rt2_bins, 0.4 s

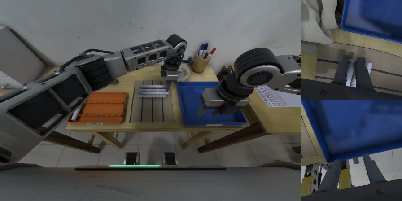R 283 -217 95, 0 0 -100, -1 -100 0, 45. L 474 -91 41, 0 0 -100, -100 1 0, 15. Base. Head 0 56. Camera 111 0 440, 56 0 -83, 0 -100 0

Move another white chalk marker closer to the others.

0 128 128 128 128 128 128 150 128 128 123 128 128 128 233 128 128 128 128 128
